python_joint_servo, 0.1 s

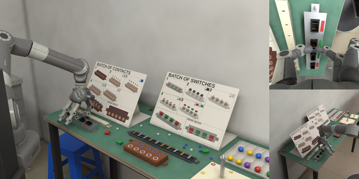R joints -28 55 -68 107 35 78 134, 538 -171 43, -5 4 -100, -78 63 7, 6, tips 0 -17 158, 30 117 164, 0 12 160, -30 116 164. Torso joints 685. Base. Camera -936 -588 760, 93 8 -35, 8 -100 -1
arm.servo_j([-0.497, 0.952, -1.184, 1.868, 0.606, 1.360, 2.344])
arm.gripper.move(0.006)
arm.move_thumb(0.000, -0.017, 0.158)
arm.move_index(0.030, 0.117, 0.164)
arm.move_middle(0.000, 0.012, 0.160)
arm.move_ring(-0.030, 0.116, 0.164)
torso.move(0.685)
base.move(0.000, 0.000, 0.000)

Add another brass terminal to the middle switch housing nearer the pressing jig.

arm.servo_j([-0.498, 0.945, -1.191, 1.859, 0.589, 1.373, 2.349])
arm.gripper.move(0.011)
arm.move_thumb(0.000, -0.020, 0.158)
arm.move_middle(0.000, 0.015, 0.160)
arm.move_ring(-0.030, 0.117, 0.163)
